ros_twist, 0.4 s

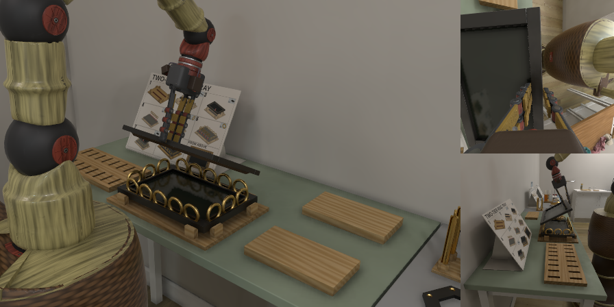R 420 106 215, -42 -3 -91, -91 -6 42, 26. Base. Camera -325 -807 635, 68 63 -37, 69 -73 2

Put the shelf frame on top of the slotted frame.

twist: {linear: {x: -0.010, y: -0.001, z: -0.045}, angular: {x: -0.01, y: -0.04, z: 0.00}}
gripper: {position: 0.000}
cmd_vel: {linear: {x: 0.000, y: 0.000}, angular: {z: 0.000}}
